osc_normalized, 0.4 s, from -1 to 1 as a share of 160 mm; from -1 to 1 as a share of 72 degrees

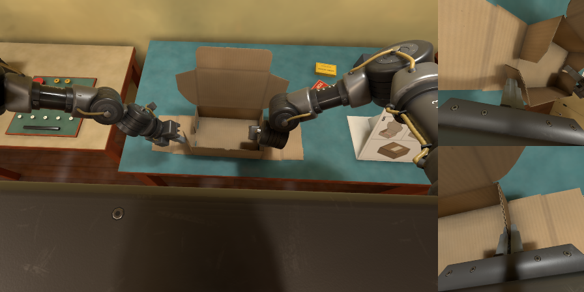R 485 -144 28, 48 -1 -87, -2 -100 0, 2. L 432 150 52, 12 -50 -86, -1 -86 50, 0. Base. Camera 108 3 746, 40 1 -92, 4 -100 0

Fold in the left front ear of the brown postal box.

[0.000, 0.000, 0.000, 0.000, 0.000, 0.000, 0.99, -0.042, -0.425, 0.002, 0.001, 0.060, -0.041, 1.00, 0.000, 0.000, 0.000]
